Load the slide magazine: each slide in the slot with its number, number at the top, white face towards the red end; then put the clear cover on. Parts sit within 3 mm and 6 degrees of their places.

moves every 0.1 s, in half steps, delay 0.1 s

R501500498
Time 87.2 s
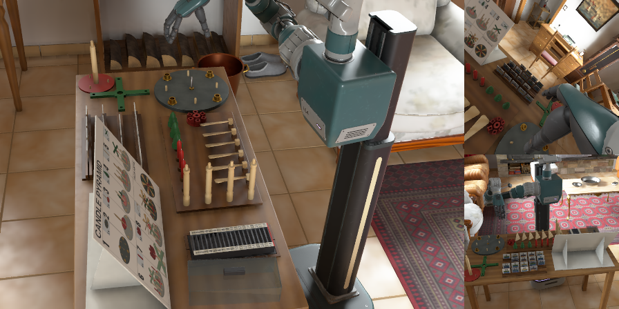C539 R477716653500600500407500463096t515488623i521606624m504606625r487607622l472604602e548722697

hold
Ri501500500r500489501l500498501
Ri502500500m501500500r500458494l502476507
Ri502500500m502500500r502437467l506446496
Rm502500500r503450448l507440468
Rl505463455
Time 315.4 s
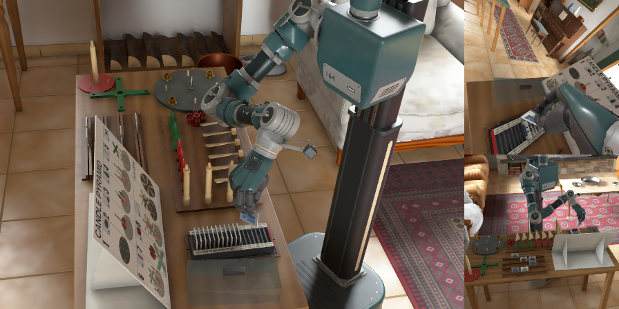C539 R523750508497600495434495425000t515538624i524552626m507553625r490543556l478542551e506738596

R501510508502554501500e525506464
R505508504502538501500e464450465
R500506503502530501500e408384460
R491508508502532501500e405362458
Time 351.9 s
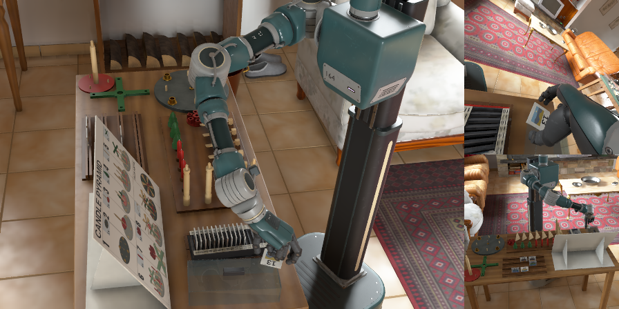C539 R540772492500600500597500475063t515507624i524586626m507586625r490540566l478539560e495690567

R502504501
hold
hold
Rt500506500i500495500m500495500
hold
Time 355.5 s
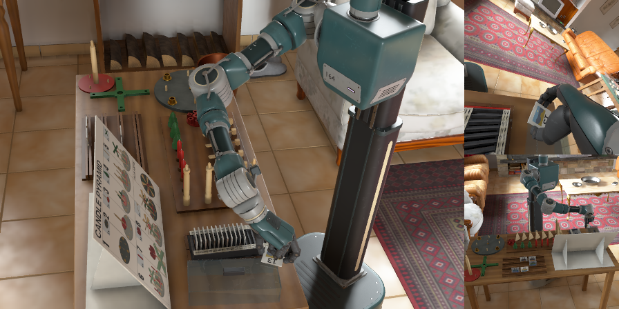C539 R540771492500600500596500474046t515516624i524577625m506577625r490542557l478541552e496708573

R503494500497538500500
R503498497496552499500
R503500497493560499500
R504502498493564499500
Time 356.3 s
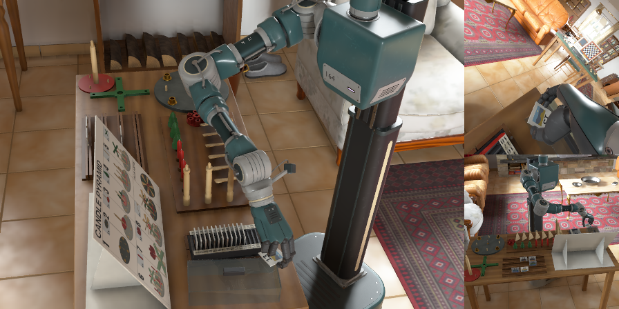C539 R541770491500600494551495414046t515516624i524577625m506577625r490542557l478541552e489707584

R505500494494568498500
R504500495493568499500
R504500495493568499500
R504502495494568501500
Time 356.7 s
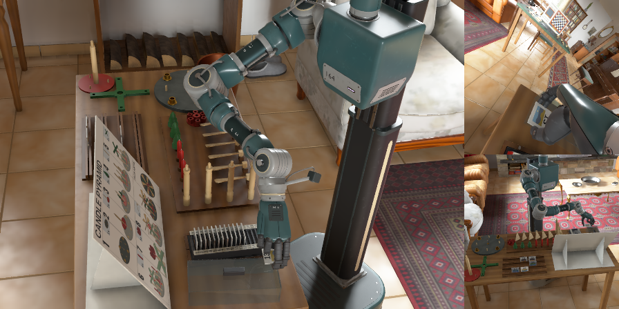C539 R541770490498600491505491401046t515516624i524577625m506577625r490542557l478541552e493718588

R504502495494568501500
R501502496494566501500
R503502497497558500500e544532472
R501502498499546502500
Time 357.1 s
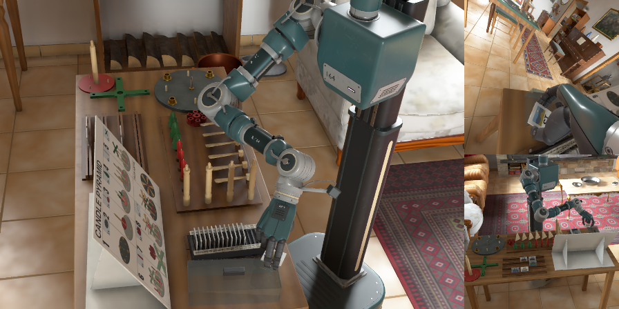C539 R540770489495599489459488410046t515516624i524577625m506577625r490542557l478541552e502730586

R501500498499528502500
R503500500500514500500
R503500500500506500500
hold
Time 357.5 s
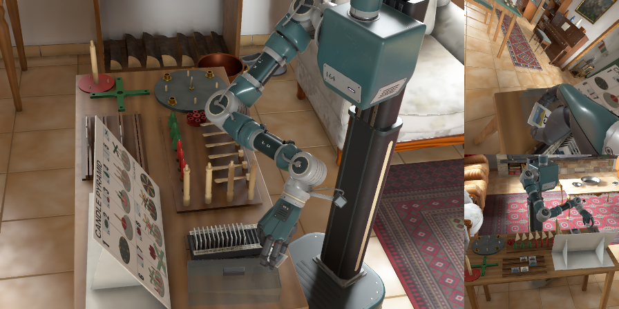C539 R540770489493599489443487419046t515516624i524577625m506577625r490542557l478541552e508733582

hold
Rt502507499m499496499
hold
hold
R500502500
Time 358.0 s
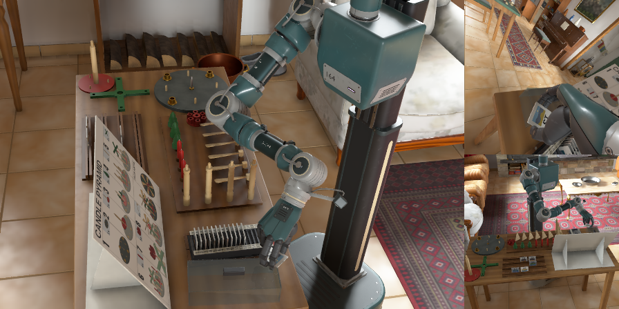C539 R540770489493599489443487419046t516515624i524577625m506577625r490542557l478541552e508733581

R500506500t499508500m500497500
R499508502
R502506501
R502504501
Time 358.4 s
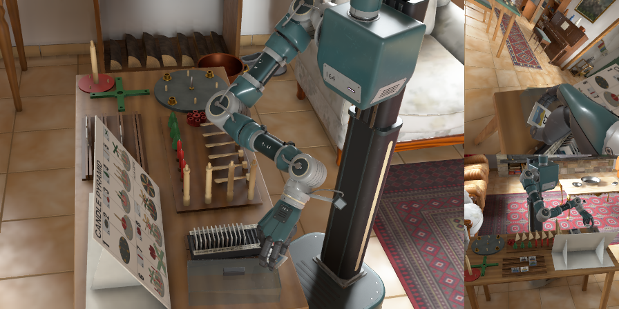C539 R540771488493599489443487419046t515515624i524577625m506577625r490542557l478541552e508733582

hold
hold
Rt500504500i500498500m500498500
R502500501t501500500i500499500m500500501
Rt500499500i500501500m500501500
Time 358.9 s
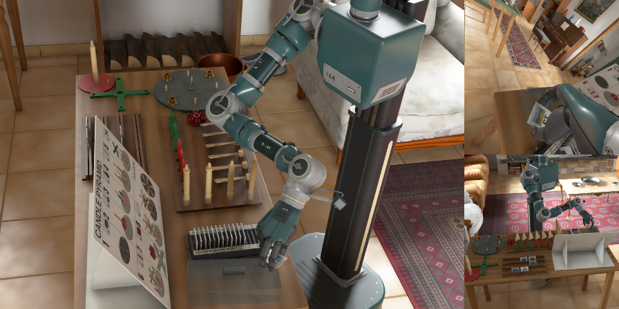C539 R540772488493599489443487419047t515515625i524577626m506577625r490542557l478541552e508733582

Rt500499500i500502500m500502500
R501500498t500498500i500503500m500503500
R503498500t500497500i500503500m500504500
R503492500t500494500i500507500m500509500r500499502l500499502
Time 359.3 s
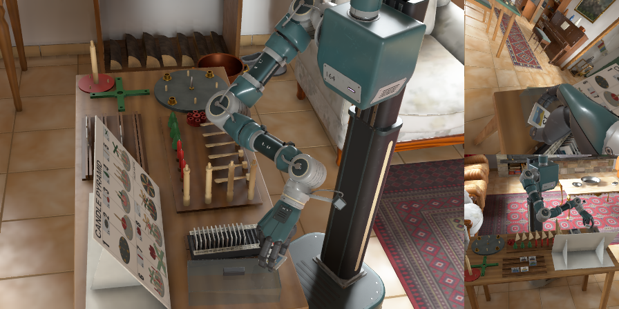C539 R540772488493599489443487419051t515513625i524579626m506579626r490542557l478541552e508733582

R503488500m500507500r500498504l500499504
R503480500m500504500r500497504l500499503
R503476500500498500500r500499505
R502478501502490501500r500500504l501500502
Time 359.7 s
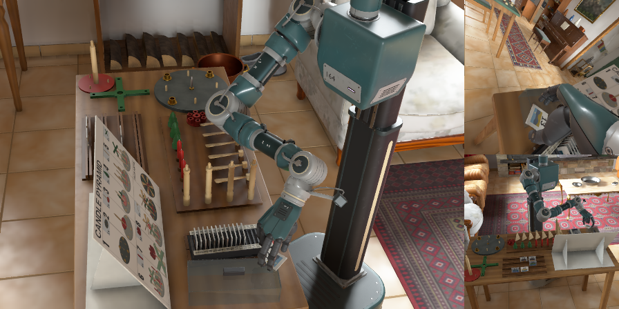C539 R540769489493599489443487419063t515508625i524585626m506586626r490540562l478540556e508733581

R500486500503480500500r500501504
R499492502504466501500r500500502e466474516
R500498503504452501500r500500501l500500502e457466521
R500500503506442499500
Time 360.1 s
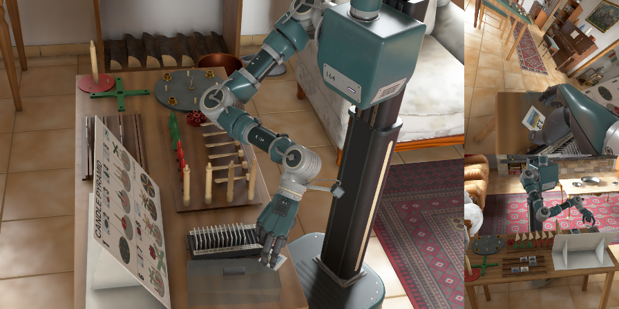C539 R540766489494599490459489409064t515507625i524586626m506586626r490540566l479540558e504730583

R499502502506440499500
R499500502506440499500
R502500501506438499500
R502500501506438499500
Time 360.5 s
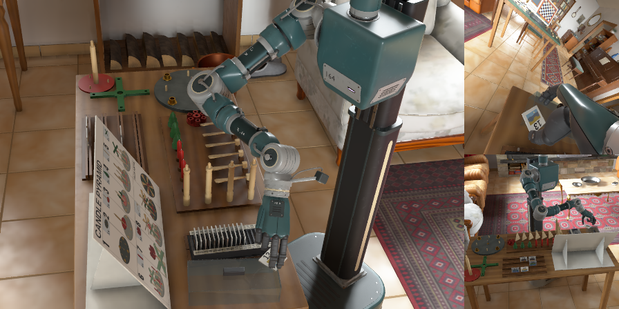C539 R540766489497600492501492400064t515507625i524586626m506586626r490540566l478540559e495722587

R500502500506438499500
R500500500506438499500
R500500500506440499500
R502500501507440501500
